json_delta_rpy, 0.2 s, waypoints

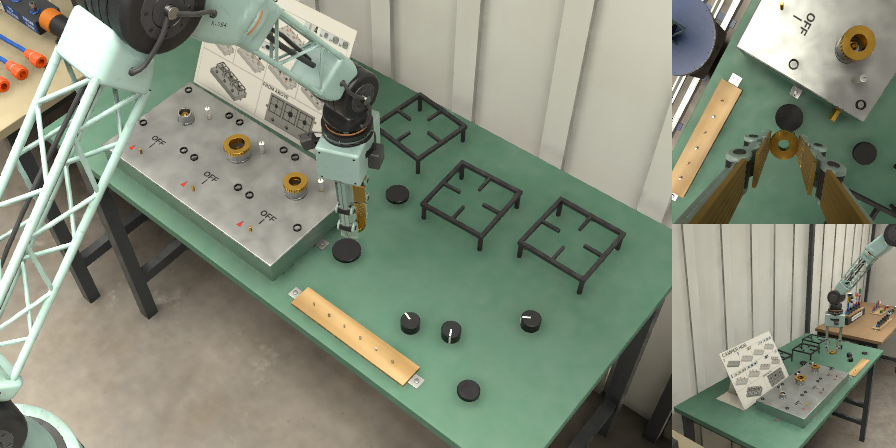R 784 -54 132, -1 0 -100, 92 38 -1, 40. Camera 21 -810 1435, 43 46 -78, 67 -74 -6

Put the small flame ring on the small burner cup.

{"arm": {"position": {"x": 2.1, "y": 55.9, "z": 7.4}, "rotation": {"roll": 1.2, "pitch": 1.3, "yaw": 0.6}, "grip": 0.17}}
